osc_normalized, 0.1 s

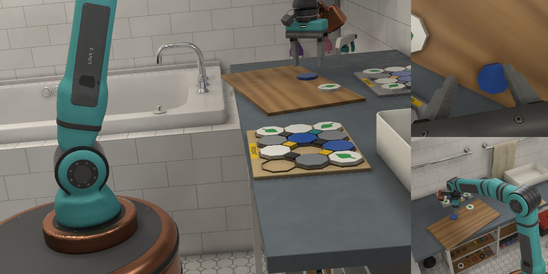R 736 -15 65, 0 0 -100, -64 77 0, 65. Camera 16 -1504 415, 24 92 -32, 95 -29 -9

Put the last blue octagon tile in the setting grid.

[0.017, 0.047, -0.019, 0.001, -0.003, 0.014, -0.18]
